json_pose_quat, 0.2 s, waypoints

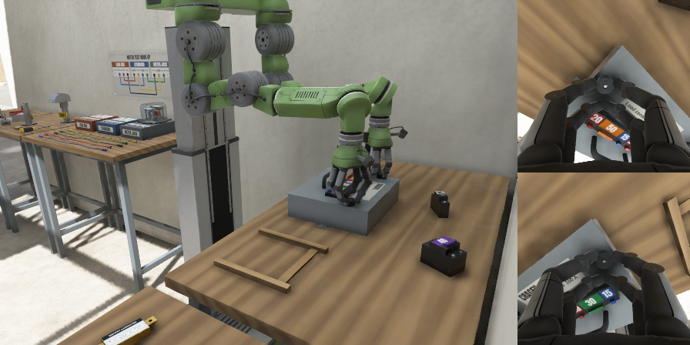R 550 -163 88, 0 0 -100, -54 -84 0, 18, tips 20 -15 144, 18 19 147, -18 7 142, -18 -6 142. L 546 65 89, 0 0 -100, 65 -76 0, 21, tips 20 20 147, 18 -17 147, -18 -6 144, -18 6 144. Base. Camera 907 -1057 485, -56 76 -32, 81 58 -4
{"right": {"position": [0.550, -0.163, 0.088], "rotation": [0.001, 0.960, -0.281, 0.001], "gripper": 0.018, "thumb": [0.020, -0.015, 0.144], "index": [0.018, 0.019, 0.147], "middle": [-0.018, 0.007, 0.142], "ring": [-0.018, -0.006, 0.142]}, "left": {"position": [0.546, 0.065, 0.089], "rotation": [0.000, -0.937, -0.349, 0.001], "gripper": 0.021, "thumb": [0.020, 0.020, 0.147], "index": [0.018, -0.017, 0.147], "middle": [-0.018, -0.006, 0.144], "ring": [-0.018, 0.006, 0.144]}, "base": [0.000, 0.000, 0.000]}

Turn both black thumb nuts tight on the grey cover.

{"right": {"position": [0.546, -0.160, 0.096], "rotation": [0.000, 0.960, -0.279, 0.000], "gripper": 0.017, "thumb": [0.019, -0.016, 0.144], "index": [0.018, 0.018, 0.146], "middle": [-0.018, 0.007, 0.141], "ring": [-0.018, -0.006, 0.141]}, "left": {"position": [0.543, 0.063, 0.097], "rotation": [-0.001, -0.937, -0.349, 0.001], "thumb": [0.020, 0.019, 0.146], "index": [0.018, -0.019, 0.146], "middle": [-0.018, -0.007, 0.142], "ring": [-0.018, 0.006, 0.143]}}
